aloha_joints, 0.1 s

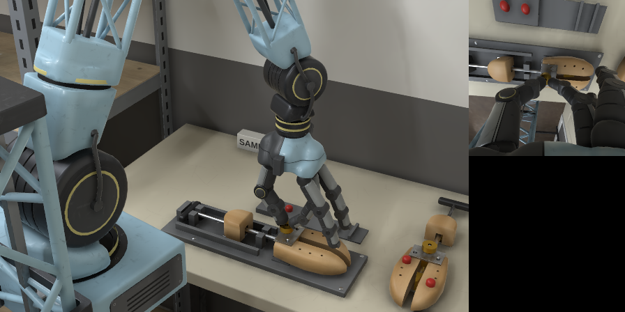R joints 1 18 -16 139 11 25 51, 457 -109 92, -1 0 -100, 22 -98 0, 2, tips 0 -13 176, 30 98 175, 0 12 179, -30 98 176. Torso joints 470. Camera -390 -672 795, 67 55 -49, 63 -78 -1
[0.010, 0.313, -0.279, 2.427, 0.194, 0.430, 0.899, 0.01, 0.000, -0.013, 0.176, 0.030, 0.098, 0.175, 0.000, 0.012, 0.179, -0.030, 0.098, 0.176, 0.470]

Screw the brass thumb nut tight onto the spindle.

[-0.089, 0.323, -0.386, 2.427, 0.266, 0.440, 1.293, 0.00, 0.000, 0.003, 0.168, 0.030, 0.098, 0.175, 0.000, -0.015, 0.165, -0.030, 0.098, 0.176, 0.469]
